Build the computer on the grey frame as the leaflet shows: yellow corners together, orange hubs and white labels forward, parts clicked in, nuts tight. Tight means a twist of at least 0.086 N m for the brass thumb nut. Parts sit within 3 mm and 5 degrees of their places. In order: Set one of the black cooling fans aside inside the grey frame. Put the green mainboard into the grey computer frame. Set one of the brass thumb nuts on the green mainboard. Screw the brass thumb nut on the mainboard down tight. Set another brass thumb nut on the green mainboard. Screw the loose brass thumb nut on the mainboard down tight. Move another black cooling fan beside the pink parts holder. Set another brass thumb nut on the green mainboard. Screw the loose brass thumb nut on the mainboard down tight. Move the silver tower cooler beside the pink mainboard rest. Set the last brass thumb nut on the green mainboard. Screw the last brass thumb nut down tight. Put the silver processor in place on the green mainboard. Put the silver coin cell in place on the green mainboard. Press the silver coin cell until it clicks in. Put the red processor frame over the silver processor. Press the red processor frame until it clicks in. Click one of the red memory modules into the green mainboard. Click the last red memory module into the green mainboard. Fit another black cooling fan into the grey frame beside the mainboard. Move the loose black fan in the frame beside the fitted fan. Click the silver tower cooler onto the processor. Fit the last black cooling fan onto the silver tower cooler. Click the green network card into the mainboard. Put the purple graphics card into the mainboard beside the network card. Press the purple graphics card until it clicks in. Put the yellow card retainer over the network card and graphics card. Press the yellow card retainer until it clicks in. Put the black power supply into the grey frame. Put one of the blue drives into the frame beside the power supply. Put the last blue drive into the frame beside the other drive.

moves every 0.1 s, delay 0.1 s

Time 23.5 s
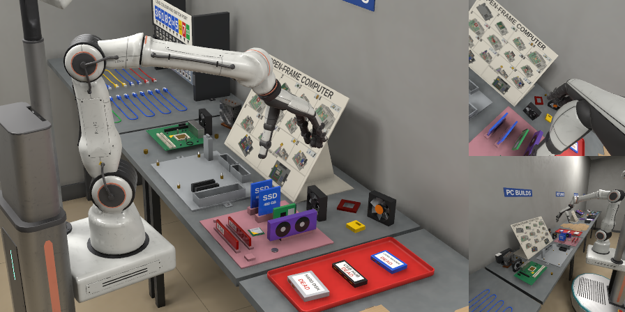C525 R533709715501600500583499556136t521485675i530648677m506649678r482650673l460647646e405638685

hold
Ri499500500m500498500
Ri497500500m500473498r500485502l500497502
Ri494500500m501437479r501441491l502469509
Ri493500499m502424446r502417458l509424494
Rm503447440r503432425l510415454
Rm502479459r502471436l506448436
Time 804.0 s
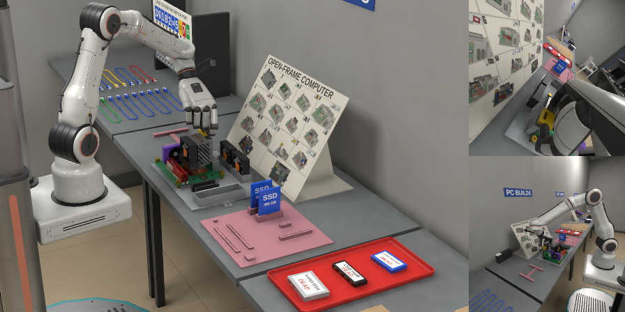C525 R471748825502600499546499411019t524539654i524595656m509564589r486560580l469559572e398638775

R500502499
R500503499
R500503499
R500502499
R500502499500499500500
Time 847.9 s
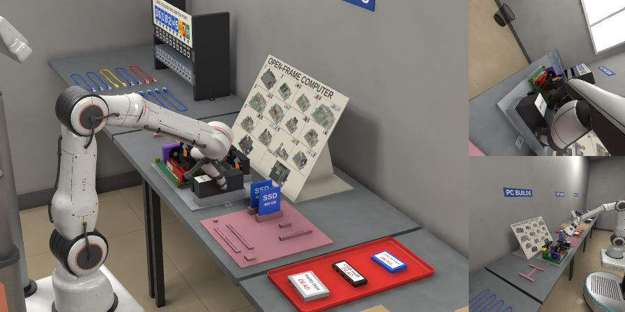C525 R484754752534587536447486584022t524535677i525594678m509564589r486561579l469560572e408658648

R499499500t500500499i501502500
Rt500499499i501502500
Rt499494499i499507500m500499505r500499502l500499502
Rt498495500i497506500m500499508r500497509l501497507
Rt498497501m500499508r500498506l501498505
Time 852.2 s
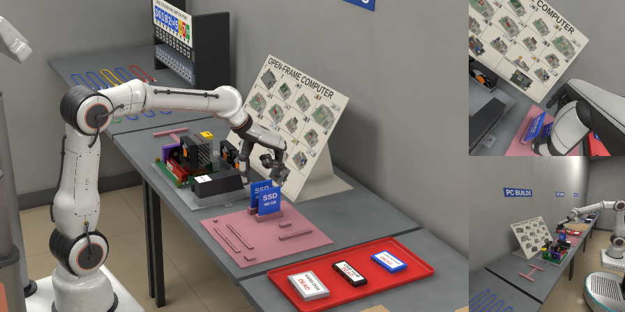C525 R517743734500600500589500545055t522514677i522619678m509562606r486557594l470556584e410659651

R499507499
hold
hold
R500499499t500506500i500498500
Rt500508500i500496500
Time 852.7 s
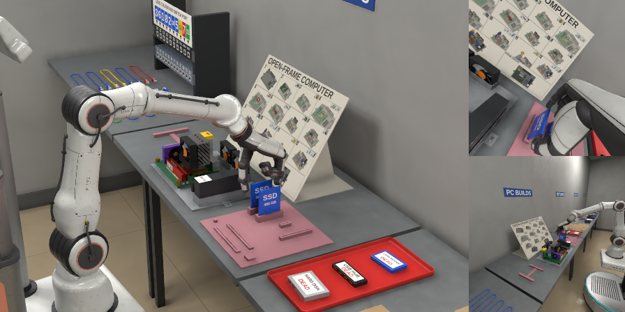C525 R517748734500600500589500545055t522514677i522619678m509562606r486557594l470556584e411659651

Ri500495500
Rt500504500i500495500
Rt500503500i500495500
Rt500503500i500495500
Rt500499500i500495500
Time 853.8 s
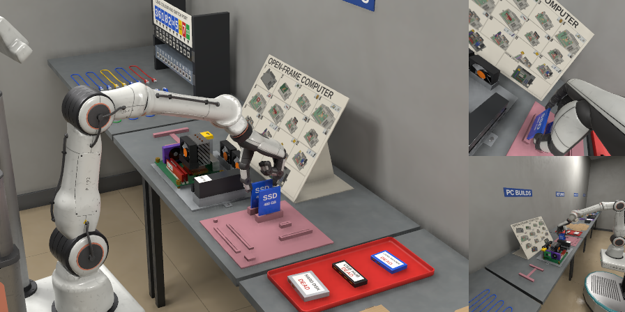C525 R517748734500600500589500545040t522524676i522609678m509562600r486557590l470556581e411659651

Rm500500496r500501496l500501497
Rm500500496r500501496l500501497
R500497499m500500496r499501496l500501497
R500488499m500500496r499501496l500501497
R499475500
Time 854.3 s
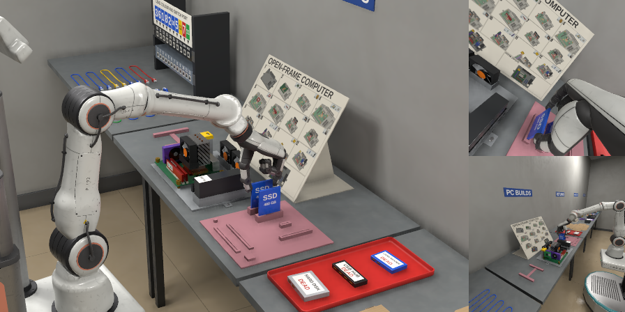C525 R517747734500600500589500545040t522524676i521609678m509562594r486558583l470558575e411659651

R497460501m500501497r500502498l500501498
R492452504
R480454513
R468460521m500501499r499502499
R462465525
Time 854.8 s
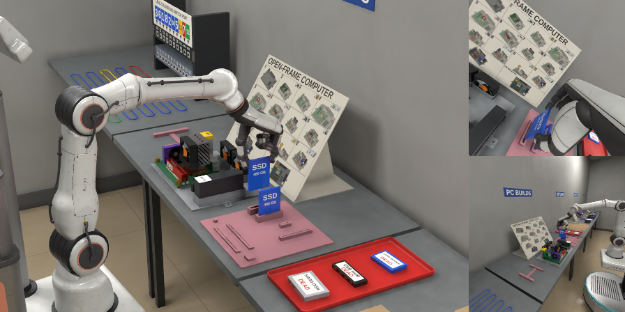C525 R513727736501600501589499545041t522524676i521609678m509563589r486560580l469559573e407658649

R459467526
R457476528
R455486530
R453499531
R457512528
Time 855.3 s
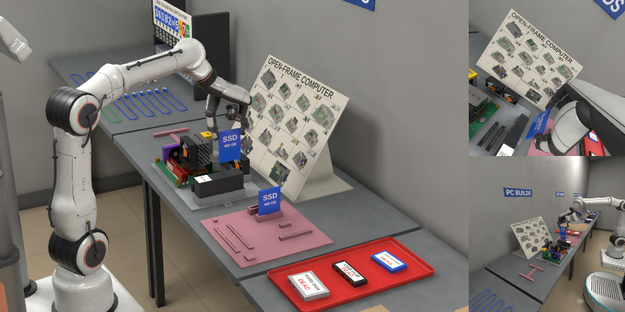C525 R490713751501600501589499545041t522524676i521609678m509564589r485561580l469560572e403658647

R467530521500499501500
R480544513
R490547506
R498539500
R500529498
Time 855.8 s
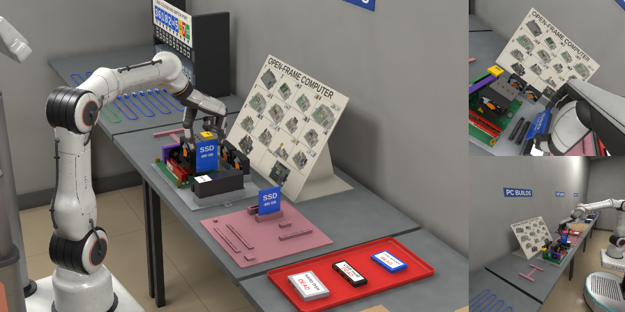C525 R475729762501600500589499546041t522524676i521609678m509564589r485561580l469560572e403658649

R500518498
R500508499
hold
hold
Rt500520497r500500499
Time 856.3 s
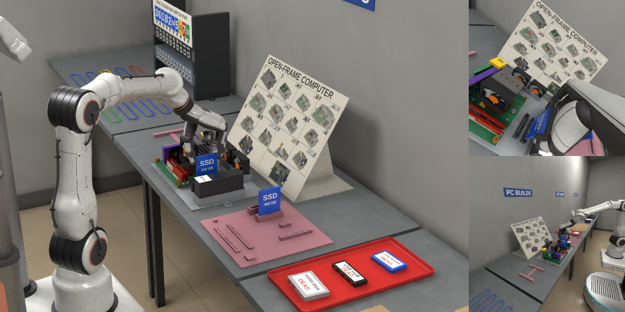C525 R475739762500600500589500546041t522524676i521609678m509564589r485561580l469560572e403658650

hold
hold
R500499498
hold
hold
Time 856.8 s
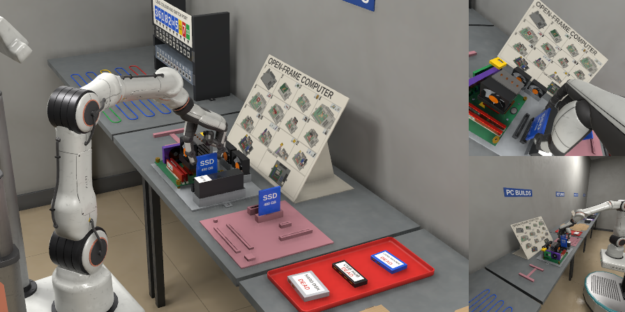C525 R475739761500600500589500546041t521524676i521609678m509564589r485561579l469559572e403658650

hold
R500500498500500499500
R498501498502500496500
R495502497503500495500
R495502497502500496500
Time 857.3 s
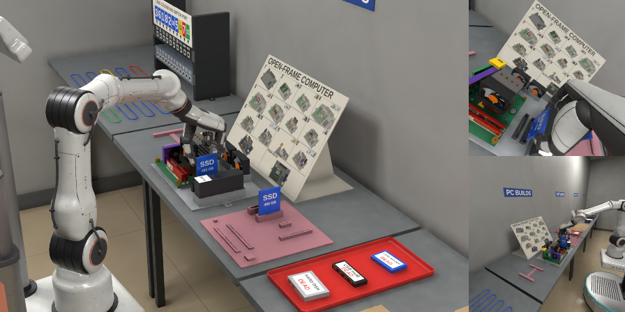C525 R474739761504600502589496546041t521524676i521609678m509564589r485561579l469559572e402658648

R497502498501500497500
R499504499
R499504498
R498502497
R498501498500500501500
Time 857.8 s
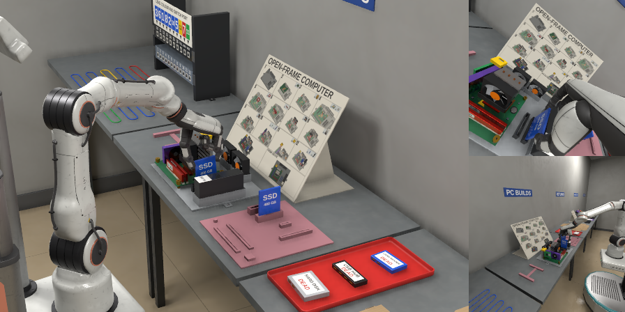C525 R473742761507600504589492545041t521524676i521609678m509564589r485561579l469559572e401658646

R501501500499500503500
R503503501498500504500
R504503501498500505500
R503503500498500504500
R503503500
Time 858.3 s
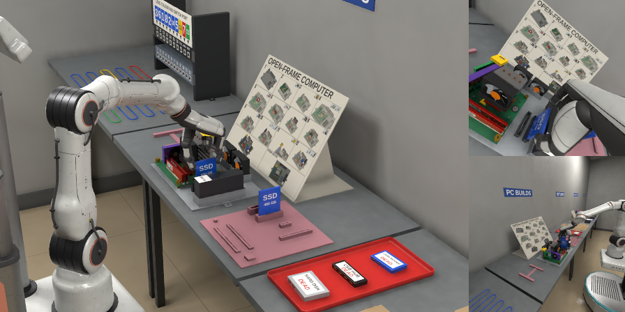C525 R474743761502600501589498546041t521524676i521609678m509564589r485561579l469559572e403658649

R502504500
R501504499500500501500
R501504499
R501504499
R500504499
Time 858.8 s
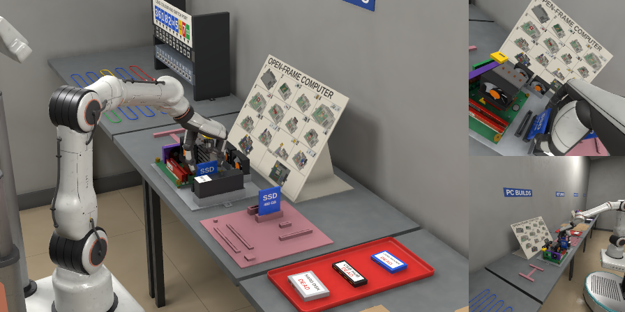C525 R475746761500600500589500546041t521524676i521609678m509564589r485561579l469559572e404658651

R500504499
R500504499
R500504499
R500504499
Rt502519497
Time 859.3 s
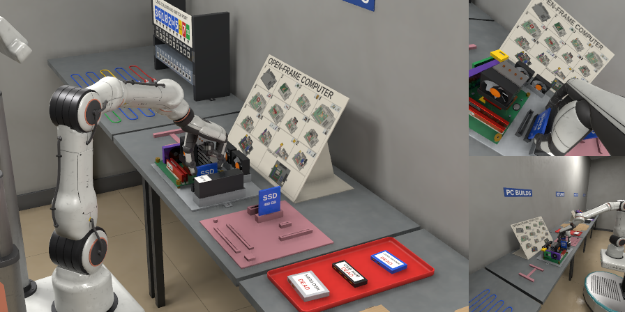C525 R475748761500600500589500546041t521524676i521609678m509564589r485561579l469559572e404658651

R500499499
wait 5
R500500499t502517498i502484498
Rt501507499i501493499
Rt500499500i500501500
hold
Rt500498500i500501500
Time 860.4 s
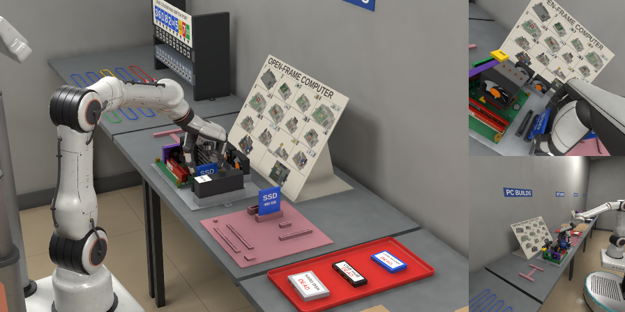C525 R475747761500600500589500546044t521522676i521611678m509564589r485561579l469559572e404658651

Rt500498500i500502500
Rt500495500i500504500m500500501r500500501l500500501
Rt500495500i500506500m500499507r500499502l500500504
Rt500497500i500503500m500497510r500497508l501497507
Rm500498511r500498505l501498504
Rm500500508r501496506l501498506
Rm500501506r500497505l501499505
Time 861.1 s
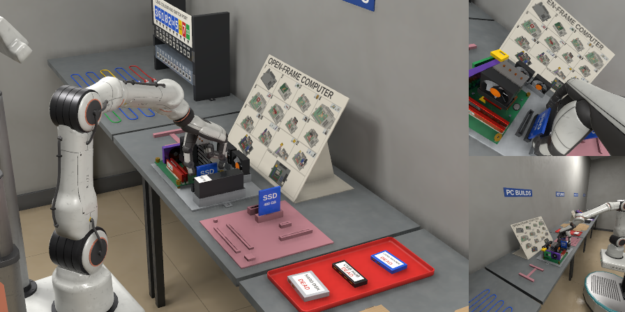C525 R475748761500600500589500546051t521517676i521616678m509561599r486558586l469557578e404658651

Rl501498504
Rr500500503l500500502
Rr500501502l501500502
R500498499r500501502
R500489499m500500501r500501502
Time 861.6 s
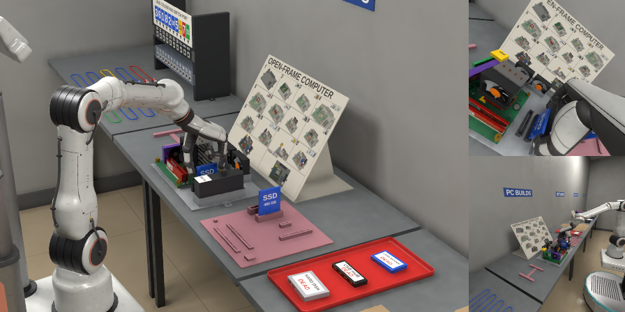C525 R475748761500600500589500546051t521516676i521616678m509562605r486556592l470556584e404658651

R501478498t500499500i500501500
R513472488t500497500i500503500
R528471475
R539472466500501500500
R542474464
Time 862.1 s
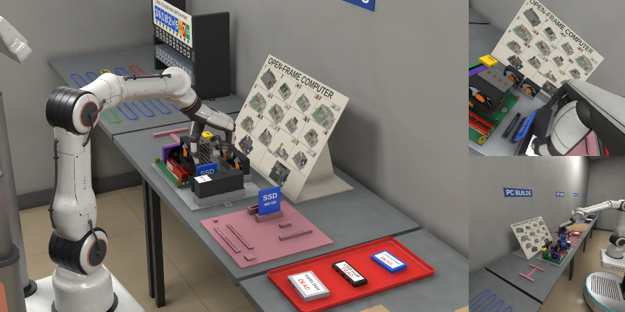C525 R483735755500600500589500546055t521514676i521619678m509562606r486557594l470556585e403658648

R543480463
R544487462500500499500
R545496462
R544503462
R540508466500501499500
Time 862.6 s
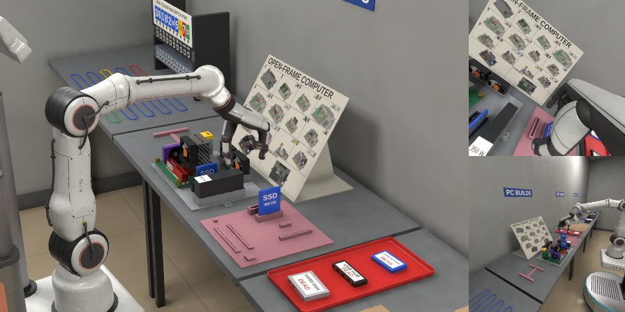C525 R508728735500600501589500545055t521514676i521619678m509562606r486557594l470556585e403658645

R534508471
R524506478
R516505485
R508502493
R502500497
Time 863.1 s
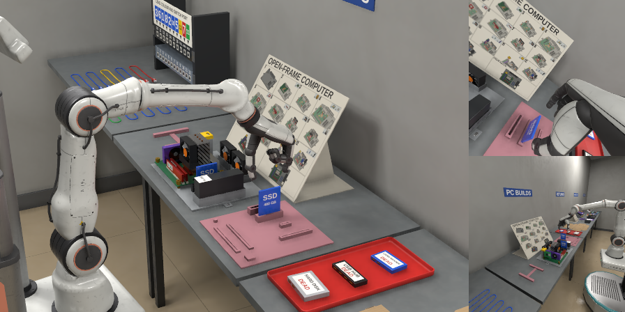C525 R522732723500600501589499545055t521514676i521619678m509562606r486557594l470556585e408658647

hold
hold
hold
hold
R499500500
hold
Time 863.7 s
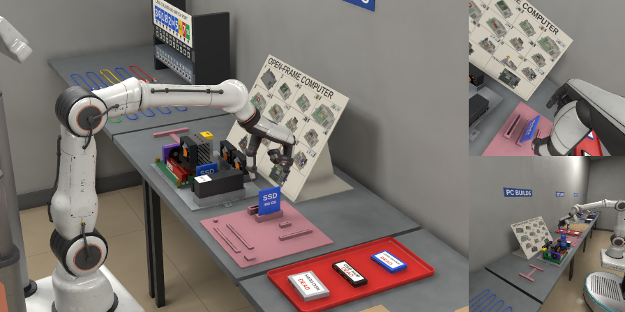C525 R523732722501600501589499545055t521514676i521619678m509562606r486557594l470556585e408658647

R499499500
R499499500
hold
hold
R500509499
R500520499
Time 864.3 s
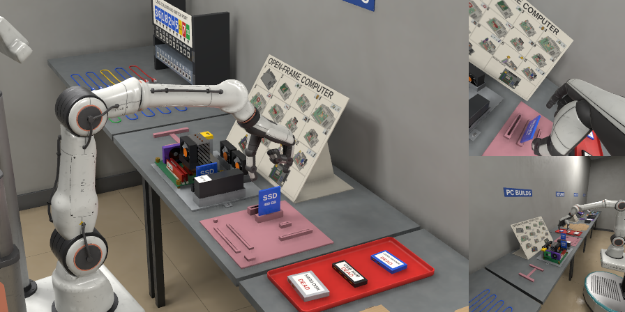C525 R522732723501600501589499545055t521514676i521619678m509562606r486557594l470556585e408658647

R500528499
R500528499
R500524499
R500515499
R499506499
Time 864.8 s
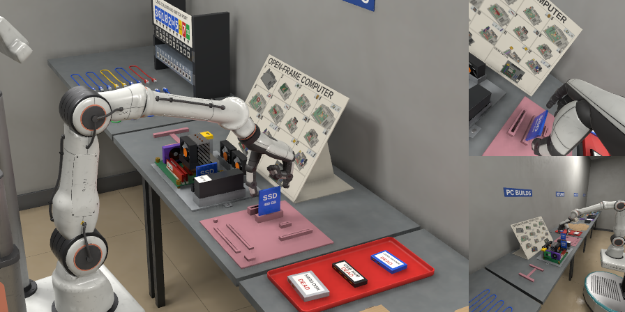C525 R523746723501600500589499545055t521514676i521619678m509562606r486557594l470556585e410658649

R499501499
hold
Rt500504500i500496500
Rt500506500i500494500
Rt500506500i500494500
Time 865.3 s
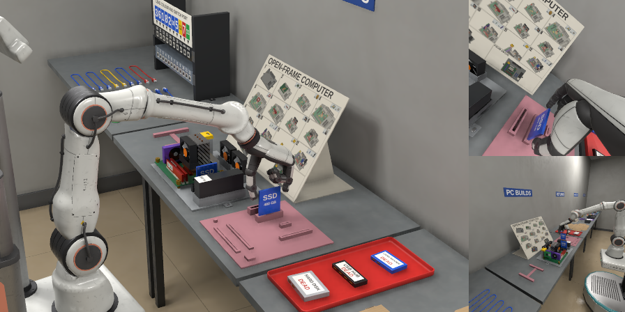C525 R522748723501600501589499545052t521516676i521617678m509562606r486557594l470556585e410658649

Rt500505500i500495500
Rt500504500i500495500
Rt500504500i500495500
Rt500499500i500500501
Rt501506500i501494500m500500498r500501499l500500499
Rt501514498i502487498m500499495r500500496l500500496
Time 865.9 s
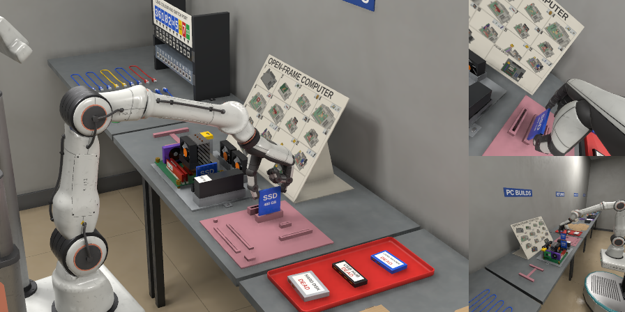C525 R522748723501600501589499545044t521521677i521611678m509562606r486557594l470556585e410658649

Rt501519498i502482497r500500496l501500496
Rm500500495r500500496l501501496
Rt501520497i502480497m500500495r500500496l501501496
Rr500500496
Rm500500496r499501496l500501497
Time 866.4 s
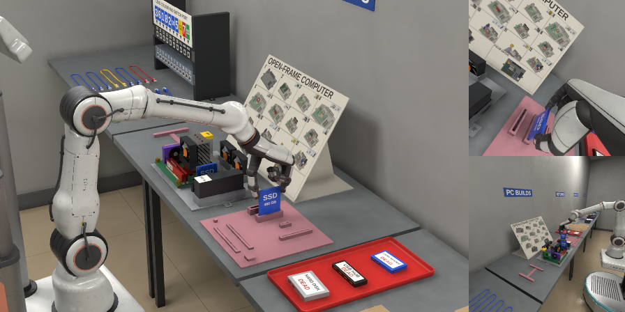C525 R522748723501600501589499545040t521523677i522608678m509561597r486557587l470557579e410658649

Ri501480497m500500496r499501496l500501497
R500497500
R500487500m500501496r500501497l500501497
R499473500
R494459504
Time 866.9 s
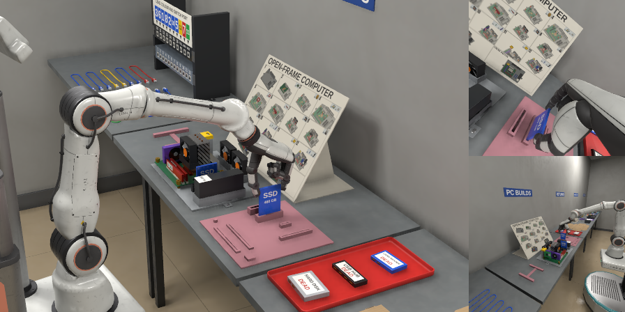C525 R523744723501600501589499545041t521523676i521609678m509562592r486558582l469558574e410658649

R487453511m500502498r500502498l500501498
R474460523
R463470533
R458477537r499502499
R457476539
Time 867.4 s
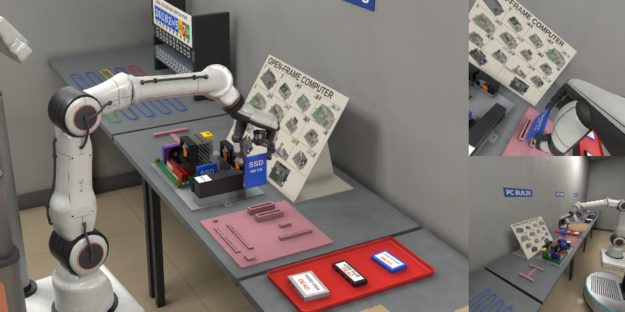C525 R510724734502600501590498544042t521523676i521609678m509564589r486560580l469560572e404658646

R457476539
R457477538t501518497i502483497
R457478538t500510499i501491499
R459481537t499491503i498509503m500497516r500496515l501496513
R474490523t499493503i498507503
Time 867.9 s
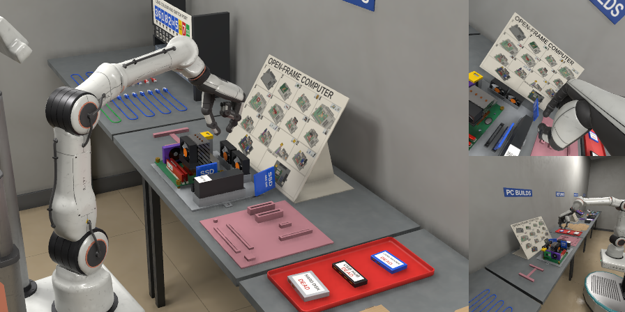C525 R486711755502600501590498544006t522547673i523585675m509564590r486561580l469559572e403658647

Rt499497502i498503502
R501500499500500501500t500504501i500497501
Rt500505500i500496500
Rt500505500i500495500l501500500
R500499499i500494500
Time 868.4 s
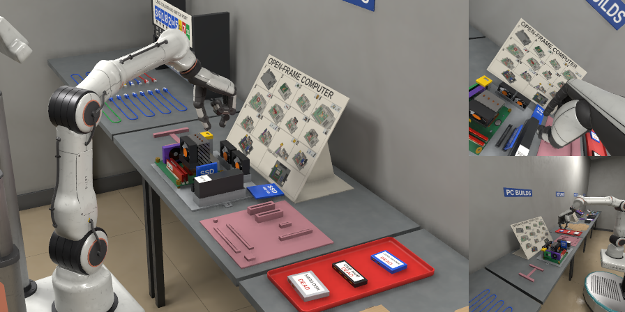C525 R482710759502600500590499544011t522543676i522590678m509561605r486557594l469556585e404658650

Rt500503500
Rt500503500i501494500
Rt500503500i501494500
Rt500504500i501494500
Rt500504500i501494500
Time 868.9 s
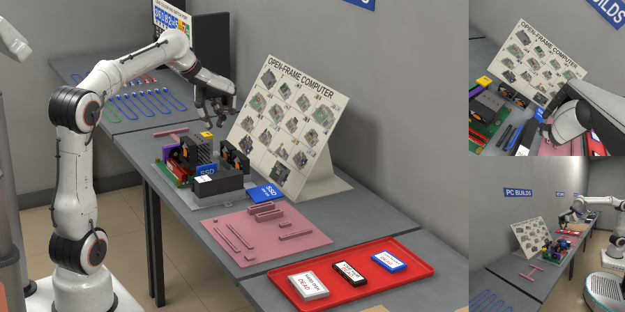C525 R482710759501600500590499544001t522548676i523581678m509561605r486557594l470556585e404658650

Rt499504500i500494500
Rt499504500i500495500
R501500499500499499500t499499500i499506499
R506506499500493499500t500492500i498513499
R513513499500486499500t500486500i498518499
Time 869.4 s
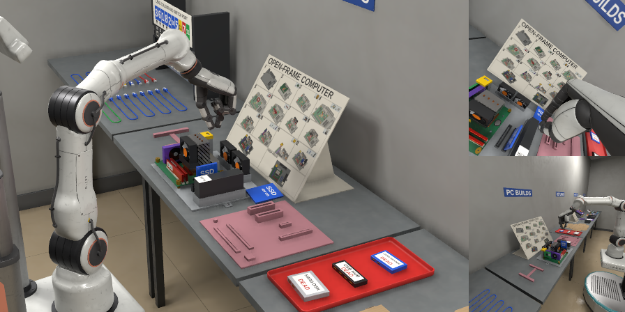C525 R482710759502600500589498546000t521552676i523577678m509561605r486557594l470556585e404658650

R520520500500479498500t501484500i499518500
R525525500501473497500t500483500i499518500
R525525500502473497500t500483500i500518500
R524522499502475497500t500482500i500517500
R522521499502477498500t500483500i500517500
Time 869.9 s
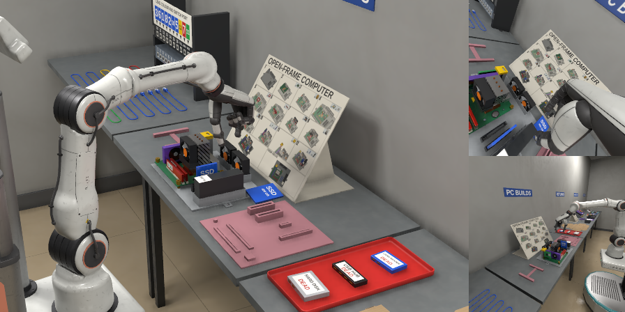C525 R494722760506600501561496579037t521526677i522607678m509561605r486557594l470556585e407658651

R523521500502477498500i500511500
R523521500502477497500t500494500
R523522500502477497500
R524523500501476498500
R525524500501474498500
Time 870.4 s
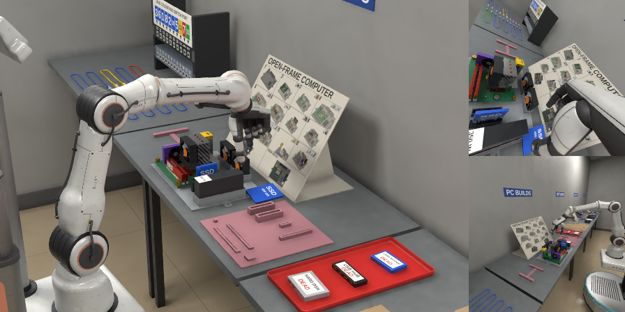C525 R507734761510599505520493598058t521512677i522621678m509561605r486557594l470556585e418661658

R527526500501472497500
R528528500501470497500
R528528500501471498500
R526526500501474498500
R516520499501483499500
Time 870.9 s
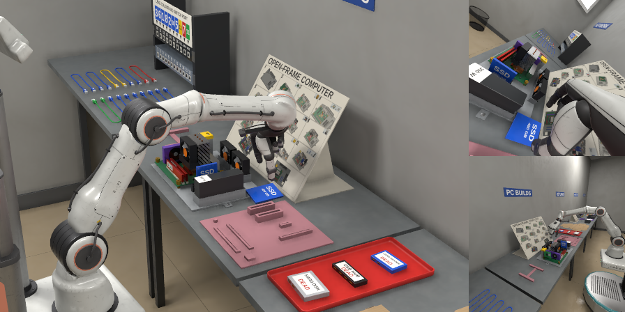C525 R522749762511599511466493594058t521512677i522621678m509561605r486557594l470556585e442673669

R507515499500492500500
R502508499
R500503499
R500500499500500499500
R499499500
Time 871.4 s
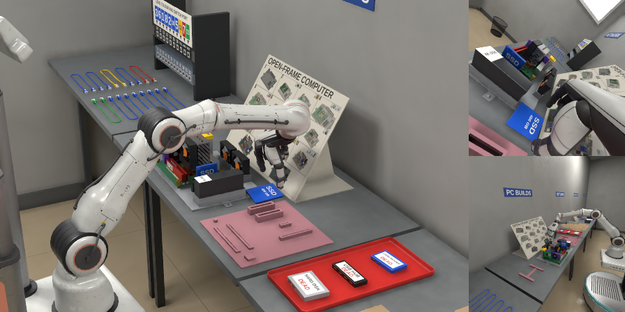C525 R525755762510599513455493589058t521512677i522621678m509561605r486557594l470556585e451681673

R499499500t500502500i500498500
R498504499500499500500
R498511499
R498518500500499500500
R498520500500498500500
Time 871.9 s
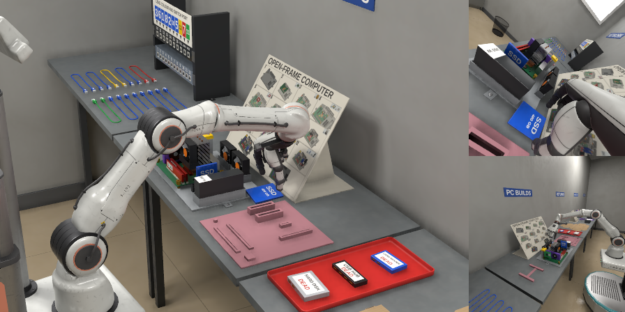C525 R524759762510599513454493589055t521514677i522619678m509561605r486557594l470556585e451681674

R498518499
R499512499
R499506499
R500502499
hold
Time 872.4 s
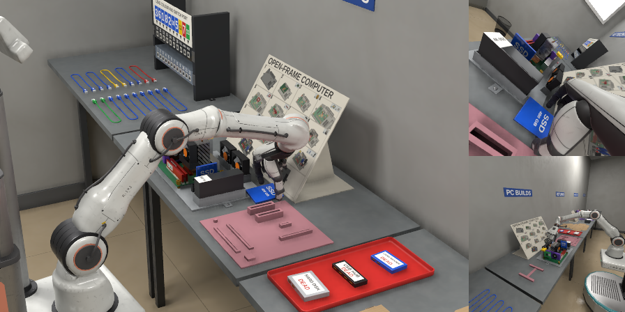C525 R524766763510599513453494588055t521514677i522619678m509561605r486557594l470556585e452683675

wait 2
R499499499
R499500499
R499501499
R500502499
R500502499
R500502499
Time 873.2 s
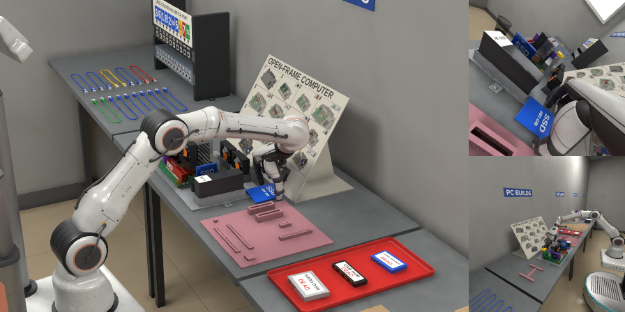C525 R524767763510599512453494588054t521515677i522619678m509561605r486557594l470556585e452683675

R500499499
hold
Rt500498500
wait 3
R500499499501500500500t500499500i500499500
R500499500501501500500t500505500i500494500m500500499r500500499l500500499
Rt501512500i501488500m500500496r500500496l500500496
Rt501519499i501482499m500500495r500500496l501500496
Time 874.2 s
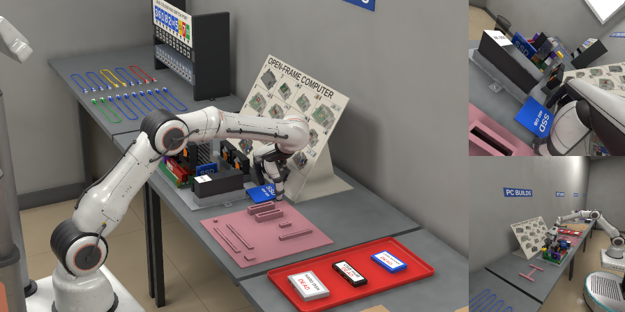C525 R524767763510599513453493588052t521515677i522617678m509561605r486557594l470556585e452683675

Rt500498500i500503500m500500502r500500501l500500501
Rt499491500i499508500
Rt499490500i499509500r500500503
Rt500496500i500503500
hold
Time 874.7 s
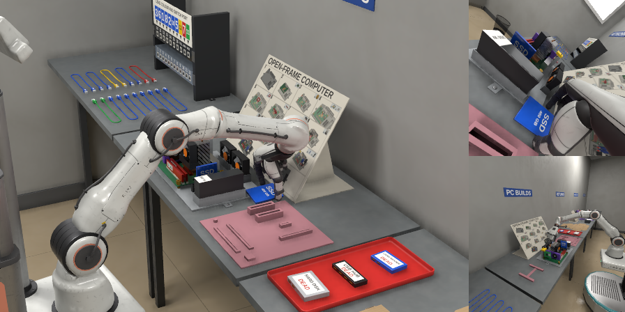C525 R524767763510599513453493588050t521517677i521616678m509561605r486557593l469556584e452683675

R500500499i500499500
R500501499
R499502499
R499499499
hold
Rt500501500
Rt500501500
hold
Rt500501500
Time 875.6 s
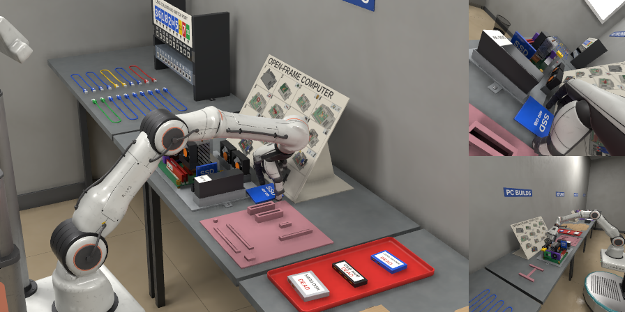C525 R524767763510599513453493588051t521516677i521616678m509562605r486557594l469556584e452683675

hold
R500498500499500499500
R499498501498500499500t500502500
R497498502498499499500t500501500
R497499502498499499500
R498499502499500499500
hold
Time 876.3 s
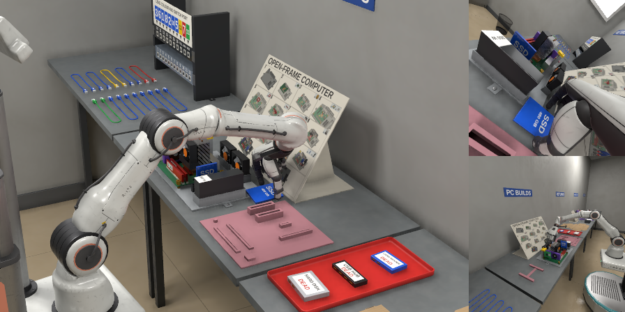C525 R524767764511599510452497588050t521518677i521616678m509562605r486557594l469556584e452683676

hold
Rt500504500i500496500
Rt500505500i500495500
Rt500505500i500495500
Rt500504500i500495500
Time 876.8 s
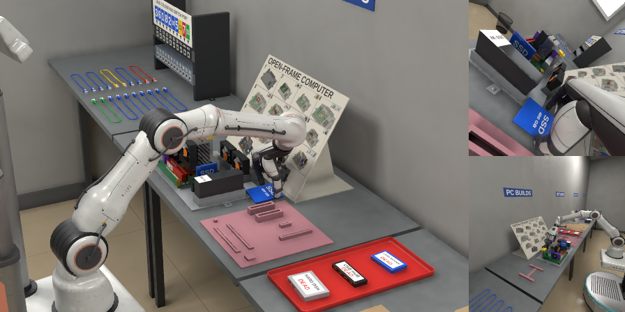C525 R524767764512599510453497588044t521521677i521612678m509562605r486557594l469556584e451683676

Rt500504500i500495500
Rt500504500i500495500
Rt500504500i500496500
Rt500505500i500501500
Rt500505500i500501500
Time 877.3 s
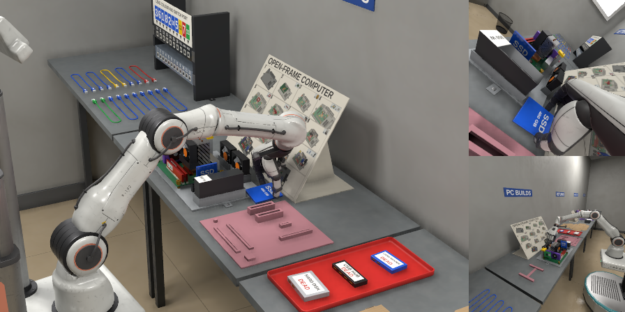C525 R524767764512599510453497588037t521526677i521606678m509562605r486557594l469556584e451683676

Rt500505500
Rt500505500
Rt500505500
Rt501505500
Rt501505500
Rt501506500
hold
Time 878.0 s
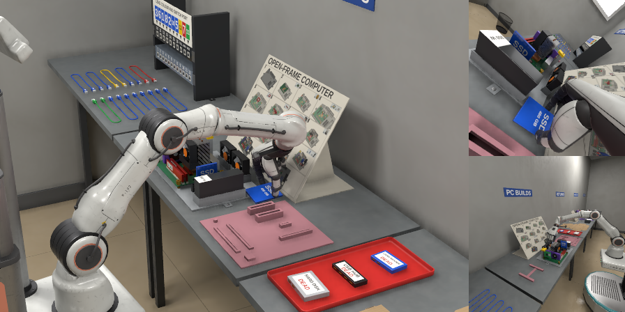C525 R524767764512599510453497588031t521532677i521608678m509562605r486557594l469556584e451683676

Rt500502499
Rt501506498i501494499m500500499r500500499
Rt501510498i501489499m500500496r500500496l501501496
Rt501514497i501487498m500499495
Rm500500495r500500496l501501496
Rm500500495r500500496l501501497
Rt502514497m500500496r500501496l501501497
